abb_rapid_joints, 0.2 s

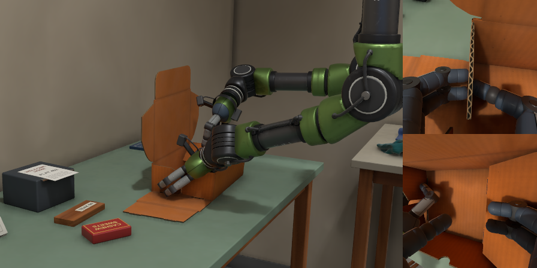R joints -2 -1 87 66 -81 71, 501 -48 82, 27 42 -87, 16 -91 -39, 40, tips 0 -30 130, 12 29 131, -12 26 130. L joints -11 -10 80 62 -30 40, 538 117 14, 77 8 -63, 8 -100 -4, 0, tips 0 7 128, 12 -8 132, -12 -8 129. Torso joints 740. Base. Camera -48 1309 455, 37 -90 -22, -92 -39 3
T_ROB_R: MoveAbsJ [-2.4,-0.7,87.3,65.6,-80.6,70.8], vmax, fine, tool0;
T_ROB_R: g_MoveTo 40.5;
T_ROB_R: Set_thumb [0.0,-30.0,129.8];
T_ROB_R: Set_index [11.5,29.1,130.8];
T_ROB_R: Set_middle [-11.5,26.0,129.6];
T_ROB_L: MoveAbsJ [-10.7,-9.7,80.4,62.5,-30.3,39.9], vmax, fine, tool0;
T_ROB_L: g_MoveTo 0.0;
T_ROB_L: Set_thumb [0.0,6.9,127.5];
T_ROB_L: Set_index [11.5,-8.3,131.7];
T_ROB_L: Set_middle [-11.5,-7.6,129.4];
Set_torso [740.1];
Set_base [0.0,0.0,0.0];

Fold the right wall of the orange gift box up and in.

T_ROB_R: MoveAbsJ [-1.9,-0.5,86.0,66.7,-80.6,69.5], vmax, fine, tool0;
T_ROB_R: g_MoveTo 41.3;
T_ROB_R: Set_thumb [0.0,-30.8,129.3];
T_ROB_R: Set_index [11.5,29.4,130.8];
T_ROB_R: Set_middle [-11.5,29.1,131.6];
T_ROB_L: MoveAbsJ [-10.8,-9.7,79.9,64.0,-29.8,38.0], vmax, fine, tool0;
T_ROB_L: Set_thumb [0.0,-1.9,122.1];
T_ROB_L: Set_index [11.5,0.8,125.6];
T_ROB_L: Set_middle [-11.5,1.4,124.6];
Set_base [-0.2,0.0,0.0];
